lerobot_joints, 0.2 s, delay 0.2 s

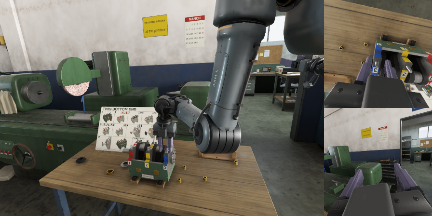R joints 20 54 -64 125 55 -19 23, 535 -207 1333, 97 16 19, 14 -98 10, 80. L joints -5 8 12 97 68 -99 85, 338 437 978, 1 1 -100, 27 96 1, 34. Torso joints 676. Base. Camera -355 419 1370, 96 3 -28, 2 -100 -5
{"right_j1.pos": 19.9, "right_j2.pos": 54.2, "right_j3.pos": -63.5, "right_j4.pos": 124.8, "right_j5.pos": 55.2, "right_j6.pos": -18.8, "right_j7.pos": 22.8, "right_grip.pos": 85, "left_j1.pos": -4.7, "left_j2.pos": 8.1, "left_j3.pos": 12.1, "left_j4.pos": 97.3, "left_j5.pos": 67.8, "left_j6.pos": -99.2, "left_j7.pos": 85.3, "left_grip.pos": 36, "t1.pos": 675.8, "forward.pos": 0.0, "left.pos": 0.0, "turn_left.pos": 0.0}

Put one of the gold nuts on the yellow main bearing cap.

{"right_j1.pos": 19.9, "right_j2.pos": 54.3, "right_j3.pos": -63.5, "right_j4.pos": 124.9, "right_j5.pos": 55.2, "right_j6.pos": -18.8, "right_j7.pos": 22.8, "right_grip.pos": 85, "left_j1.pos": -6.6, "left_j2.pos": 12.1, "left_j3.pos": 1.7, "left_j4.pos": 103.0, "left_j5.pos": 62.9, "left_j6.pos": -103.5, "left_j7.pos": 85.1, "left_grip.pos": 36, "t1.pos": 675.7, "forward.pos": 0.0, "left.pos": 0.0, "turn_left.pos": 0.0}
